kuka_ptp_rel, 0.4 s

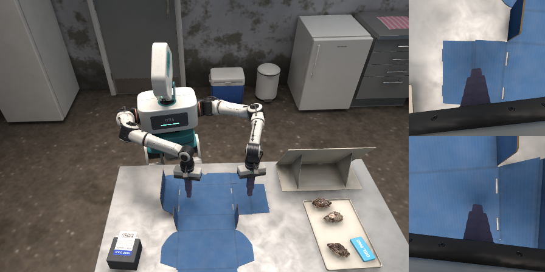R joints 113 -4 -112 66 -66 78 -95, 525 45 48, 13 -2 -99, -36 -93 -3, 0. L joints 112 46 -109 72 103 -83 26, 587 343 66, 16 -3 -99, 4 -100 4, 0. Torso joints 204. Base. Camera 1539 -30 1333, -74 12 -66, 17 98 -2

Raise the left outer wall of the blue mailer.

R: PTP_REL {A1 -3.05, A2 -0.34, A3 -2.05, A4 0.85, A5 -1.90, A6 -3.37, A7 1.14}
L: PTP_REL {A1 -3.58, A2 3.07, A3 -1.04, A4 -12.92, A5 0.97, A6 0.50, A7 -15.90}
SET_torso({t1 -1.7})
